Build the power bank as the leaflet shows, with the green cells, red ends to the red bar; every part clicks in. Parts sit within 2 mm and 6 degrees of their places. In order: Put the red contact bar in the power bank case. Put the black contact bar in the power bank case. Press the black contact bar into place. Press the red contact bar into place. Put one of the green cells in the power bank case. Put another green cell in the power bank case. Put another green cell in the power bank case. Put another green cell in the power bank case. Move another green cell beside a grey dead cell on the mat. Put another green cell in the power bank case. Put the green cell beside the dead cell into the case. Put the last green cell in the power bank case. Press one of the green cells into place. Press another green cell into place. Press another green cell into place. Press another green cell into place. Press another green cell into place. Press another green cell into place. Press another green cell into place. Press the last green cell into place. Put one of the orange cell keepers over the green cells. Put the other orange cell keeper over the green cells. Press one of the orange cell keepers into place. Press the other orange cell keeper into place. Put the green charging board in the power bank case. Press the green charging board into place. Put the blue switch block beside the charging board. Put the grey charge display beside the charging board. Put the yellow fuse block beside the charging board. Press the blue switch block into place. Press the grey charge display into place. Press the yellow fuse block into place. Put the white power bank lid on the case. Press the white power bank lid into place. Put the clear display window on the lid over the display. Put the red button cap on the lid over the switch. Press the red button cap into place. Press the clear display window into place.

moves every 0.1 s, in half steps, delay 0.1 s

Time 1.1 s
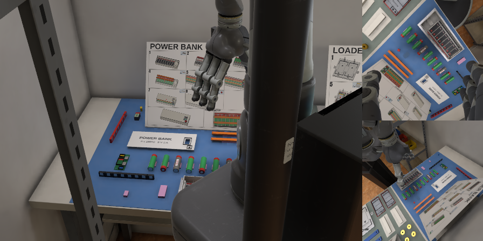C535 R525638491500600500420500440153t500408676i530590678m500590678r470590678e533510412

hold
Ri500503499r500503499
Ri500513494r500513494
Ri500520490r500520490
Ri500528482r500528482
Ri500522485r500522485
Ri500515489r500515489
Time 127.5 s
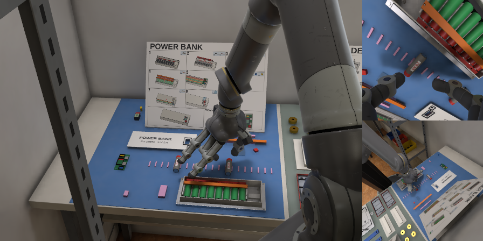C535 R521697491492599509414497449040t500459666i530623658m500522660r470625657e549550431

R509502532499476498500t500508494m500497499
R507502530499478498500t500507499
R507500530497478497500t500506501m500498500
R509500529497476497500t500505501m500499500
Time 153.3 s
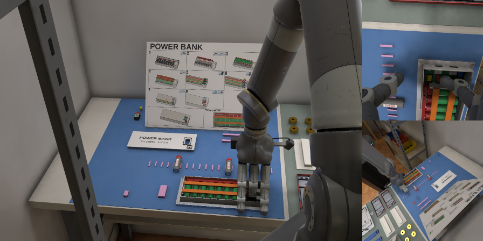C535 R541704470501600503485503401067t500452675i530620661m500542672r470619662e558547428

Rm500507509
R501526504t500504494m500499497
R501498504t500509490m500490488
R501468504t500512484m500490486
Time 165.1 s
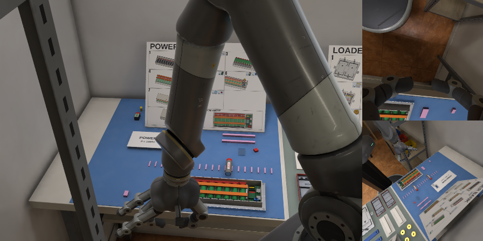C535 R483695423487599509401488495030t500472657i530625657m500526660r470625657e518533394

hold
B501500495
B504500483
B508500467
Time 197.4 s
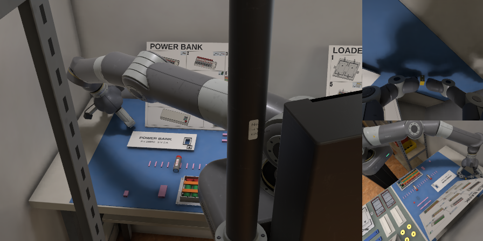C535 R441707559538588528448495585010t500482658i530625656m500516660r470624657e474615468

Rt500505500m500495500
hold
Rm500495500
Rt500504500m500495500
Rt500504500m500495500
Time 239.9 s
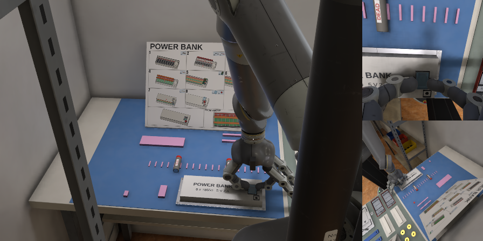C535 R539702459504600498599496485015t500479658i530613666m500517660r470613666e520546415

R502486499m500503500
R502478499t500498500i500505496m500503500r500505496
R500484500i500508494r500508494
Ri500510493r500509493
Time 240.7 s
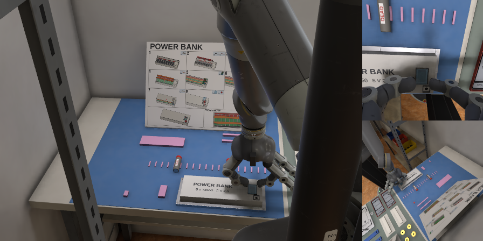C535 R539698460504600498599496485020t500477658i530624658m500520660r470623659e521544413

R511494553493484495500t500503500i500501499m500497500r500502498
R518498587489472493500i500499501m500497499r500502498
R527500613486464493500i500501499m500499500r500505496
R530500626487460490500t500501499i500499501m500497499r500503497
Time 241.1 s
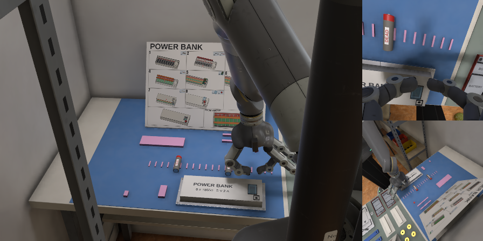C535 R543698477510599492599491505014t500479658i530624658m500517660r470621661e519554422

R530500626488460489500t500501500i500501499m500501500r500505496
R526502614490462488500r500502498
R521506600491466489500
R514514569496476493500
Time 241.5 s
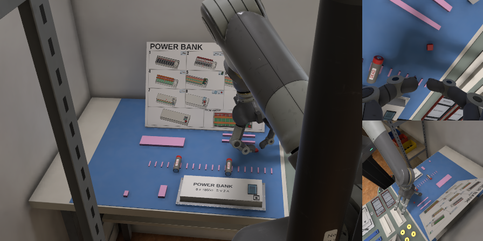C535 R549698503521597486592485535014t500480658i530624657m500517660r470624657e521570436

R508520538500488497500
R502514514502496499500
hold
R500500500
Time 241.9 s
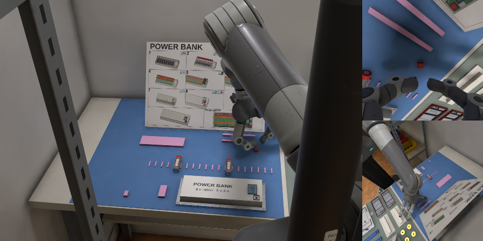C535 R550701508524596487590483540014t500480658i530624657m500518660r470624657e521575439

hold
R500500500
R498512507500502500500
R495524512500504500500
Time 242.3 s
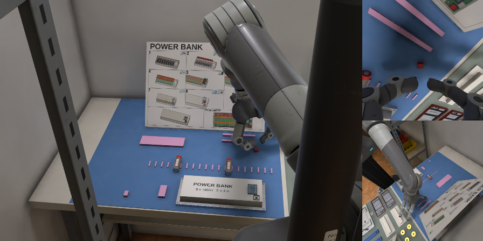C535 R550702508524596487590483539014t500480658i530625657m500518660r470624657e521576439

R495528512
R495526510500502500500
R498522507
R500518503
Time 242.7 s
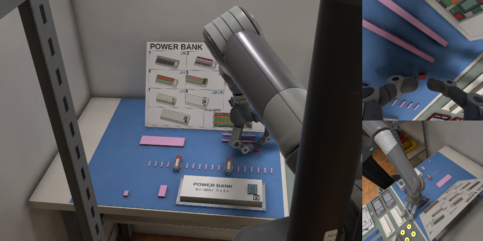C535 R549708511524596486591483538014t500480658i530625657m500518660r470624657e521582442

hold
hold
hold
Rt500505500m500495500
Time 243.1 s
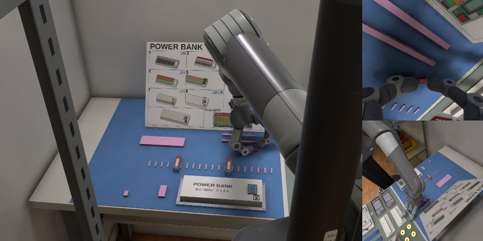C535 R549709511524596487591483538014t500480658i530625657m500518660r470624657e521583442

hold
hold
Rt500504500m500495500
Rt500499500m500499500
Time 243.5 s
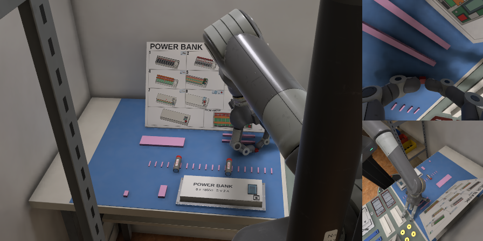C535 R549709511523596487591483538006t500484658i530625657m500514660r470624657e521583442

R500502500500502500500t500500499i500496503m500497498r500496503
Ri500493506r500493506
Rt500502499i500493506m500496498r500493506
Ri500493505r500493506
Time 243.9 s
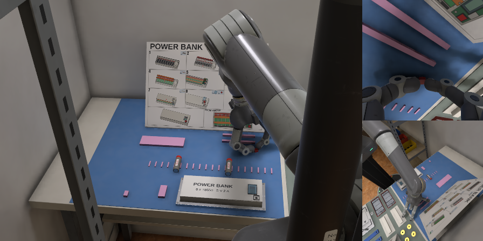C535 R549709511523596486591483537006t500484658i530619662m500513660r470619662e521583442

Ri500493505r500494505
Ri500494504r500496503
R502494499
R502482499r500500499
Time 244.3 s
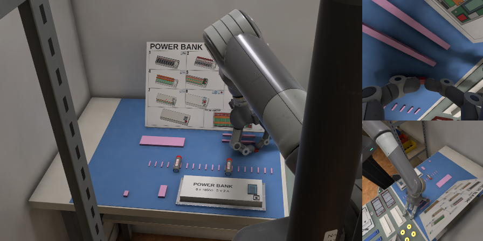C535 R549709511523596486591483537006t500484658i530612667m500513660r470613666e521583442

R498464491500502500500r500499500
R495446475500506500500i500499501r500498501
R493450445500514500500
R486470409498522501500
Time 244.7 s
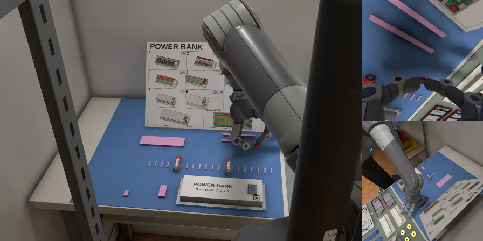C535 R548699505522596486593483532006t500484658i530611667m500513660r470612667e520573437

R481488385498528501500
R482496379498530501500
R483500378498530501500e475454448
R482500379498530501500
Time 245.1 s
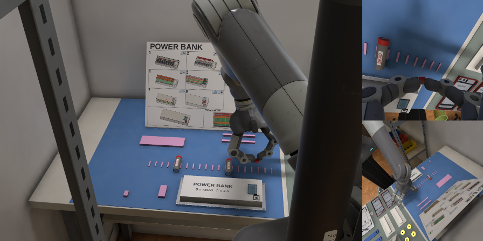C535 R544698478517597481598485510006t500484658i530611668m500513660r470611667e514560425

R483500386498528501500
R485500395498526501500
R489502418497522500500
R493506445497514500500
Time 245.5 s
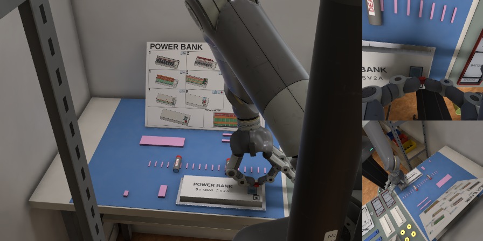C535 R541698455512597478598485491006t500484658i530611668m500513660r470611667e512552415

R497506471498506501500
R498504488498502501500
hold
hold
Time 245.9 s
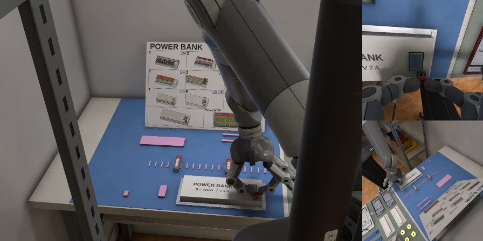C535 R540699451511597477598486488006t500484658i530611668m500513660r470611667e512551414

hold
R501506502503500500500
R501512502504500502500
R500510500
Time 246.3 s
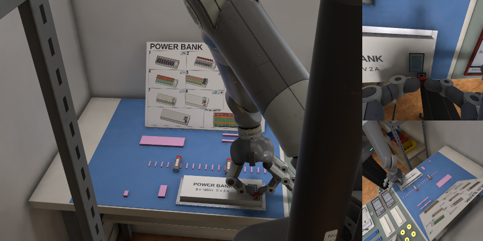C535 R540700452511597479598486488006t500484658i530611668m500513660r470611667e512551415

R500508500
hold
R500502500
hold
hold
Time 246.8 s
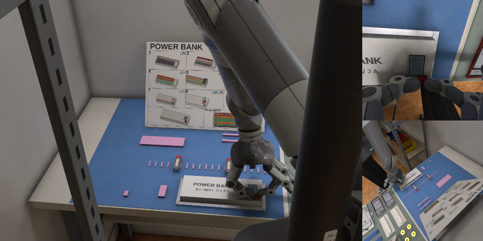C535 R540701452510597479598487488006t500484658i530611668m500513660r470611667e512552415

Rt500501499m500498499
Rt500499500m500499500
Rt500498500m500502500
R500496500t500497500m500503500
R500486500
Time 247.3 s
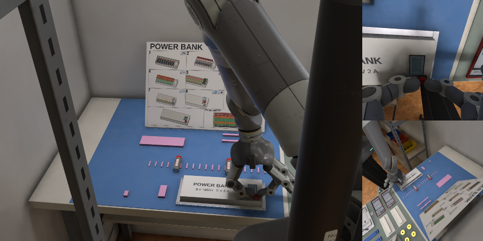C535 R540701452510597479598487488008t500483658i530611668m500514660r470611667e512551415

R497476500501500502500t500499500i500506496m500502500r500506496
R479472502511502509500i500510493r500509493
R459474504521504519500i500511492r500510492
R449474504525504523500i500508494r500508494
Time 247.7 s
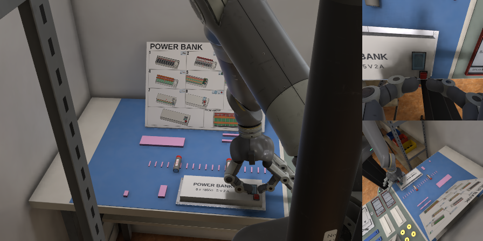C535 R537696452505599485599493486012t500481658i530618663m500516660r470617663e517544410

R450474503523502525500i500504496r500506496
R461478504518502519500
R477486504513502512500i500502498
R486492502r500501499
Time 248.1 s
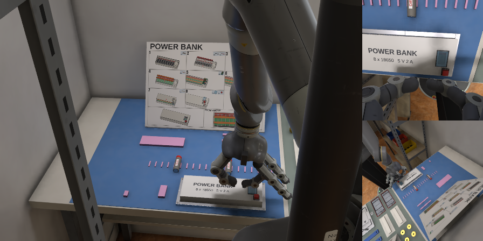C535 R527691453490599501598510484012t500481658i530623658m500516660r470623658e527536404

Ri500501499r500502498
R500500500
hold
Rr500503497
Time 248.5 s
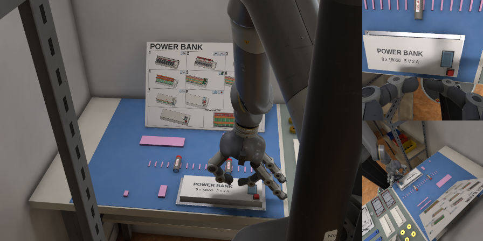C535 R526690453488599502598512485012t500481658i530624657m500516660r470623659e527535404

hold
Rt500492500m500508500
R500502500t500484501m500517500
R500504500t500480506m500524510
R500506500t500477515m500526517
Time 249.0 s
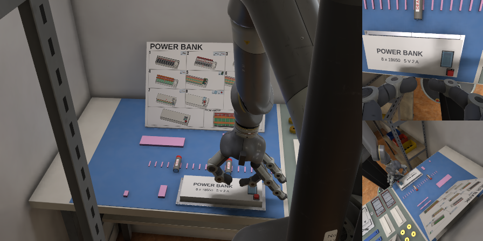C535 R526691453488599502598512485030t500473659i530624657m500526661r470622659e527536405

R500506500t500472516m500528515
R500504500t500475512m500520508
R501504502
R501504502
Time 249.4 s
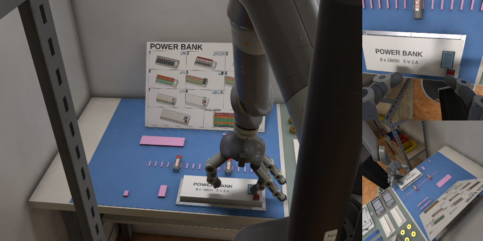C535 R526692453488599502598512485090t500443675i530624657m500557678r470622659e527536406

hold
R500502500
R500506500
R500510500
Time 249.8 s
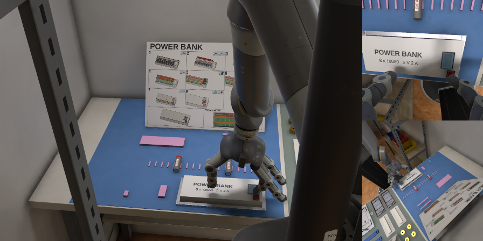C535 R526693454488599502598512485098t500438676i530624657m500559678r470622659e527537407

R500514500
R500518497
R499524498m500501501
R496528498m500502502
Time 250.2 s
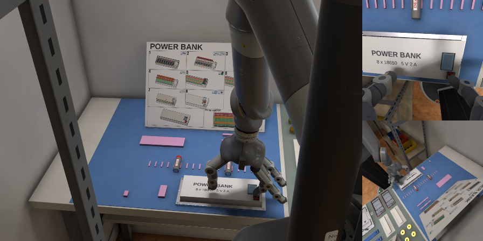C535 R526695454490599502598510484096t500438676i530624657m500558676r470622659e525538408

R496532498m500503503
R496532498m500504504
Rm500505505
Rm500506506
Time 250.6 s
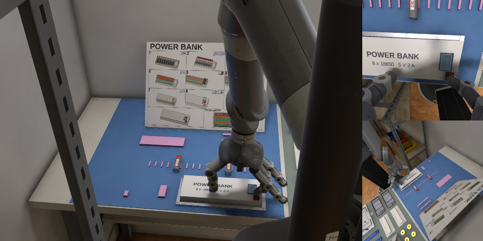C535 R527696454494600502599506484095t500439676i530624657m500556674r470622659e522540407

hold
Rm500507506
Rm500509506
Rm500511506
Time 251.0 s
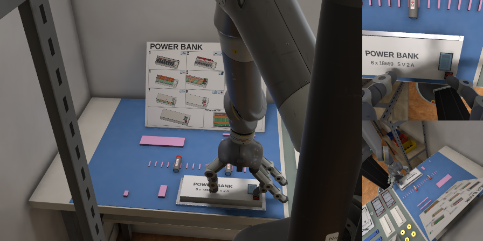C535 R527695453495600502599505485092t500439676i530624657m500554676r470622659e521540407

R490522501m500513506
R487492500m500516505
R490466501m500517503
R503468503m500511499
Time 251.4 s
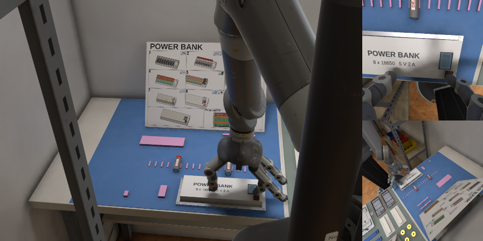C535 R525693454493600501599507484103t500438676i530624657m500564682r470622659e524537404

R502484512m500496497
R492502543m500492497
R488508563m500492497
R494516536
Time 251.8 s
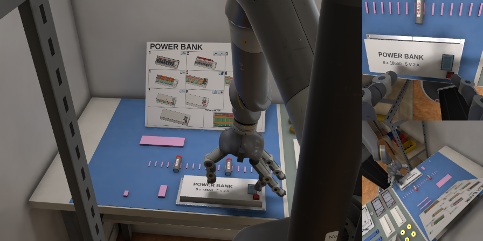C535 R525690460489599502598512484100t500439676i530624657m500562679r470622659e525539408

R500522500
R502522490
R500518497
R500518500
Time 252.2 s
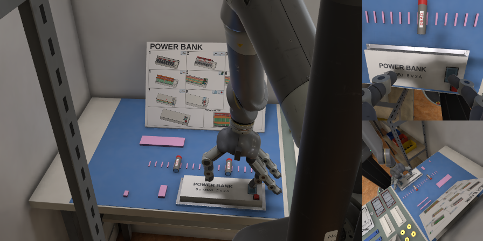C535 R524695462488599502598512485098t500439676i530624657m500560678r470622659e525541411

R499522498m500500501
R499526498
R497532500
R497532500m500501503
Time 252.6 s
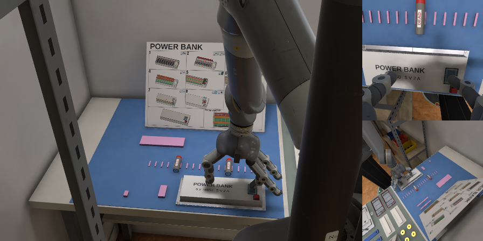C535 R525696462492600502598509484097t500438676i530624657m500558675r470622659e521543411

R496532498m500502504
Rm500503505
hold
Rm500505506
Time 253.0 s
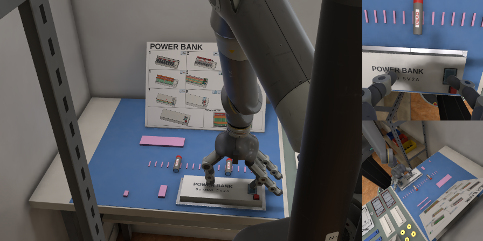C535 R525697462495600502599506484096t500438676i530624657m500557675r470622659e519543410

hold
R494522500t500505500m500494504r500502498
R497494500t500512500m500493502
R499468498t500512500m500489501
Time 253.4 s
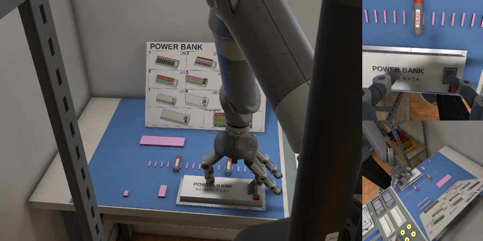C535 R525696462495600502599505484094t500440676i530624657m500557678r470622659e520542409

R500464500m500490498
R506470498t500503500m500495500
R525466492499500498500t500504499m500497499
R544452487498500491500t500508499i500497502m500488499r500502498
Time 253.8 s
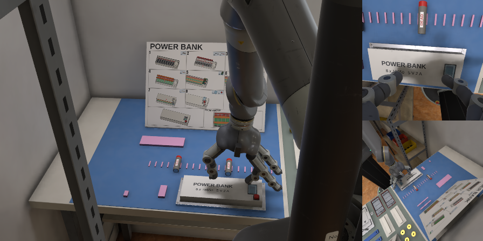C535 R525689461489599502598511485074t500449676i530624657m500546678r470621660e525537405

R555442482498500488500t500503499i500501500m500499499r500503497
R555442482497500487500t500507500i500498502m500490498r500502498
R542456488498500488500t500498499i500502499m500505500r500505496
R528474492499500493500
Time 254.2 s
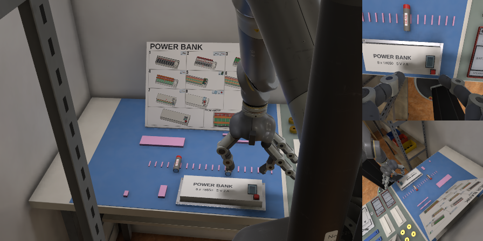C535 R537677458497600501599503485061t500455675i530624658m500539676r470620661e529530395

R513488497499500496500
hold
hold
Rm500501500
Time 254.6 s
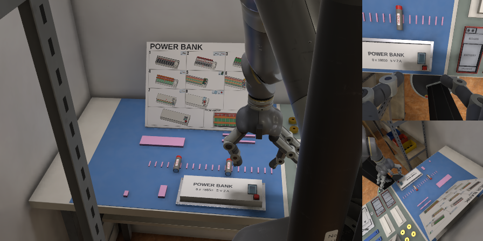C535 R539674457500600500599500485069t500452674i530625657m500545677r470625657e529530394

hold
hold
hold
hold
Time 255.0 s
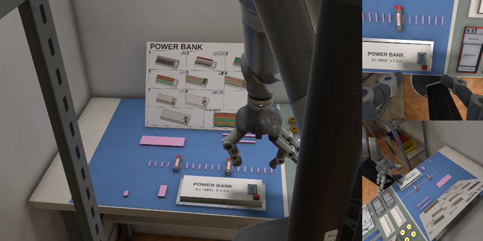C535 R539674457500600500599500485070t500452674i530625657m500545677r470625656e529530394

hold
hold
hold
hold
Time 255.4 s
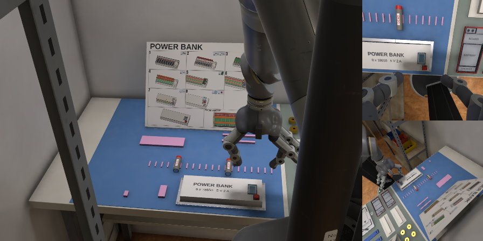C535 R539675457500600500599500485070t500452674i530625657m500545677r470625656e529530394

done
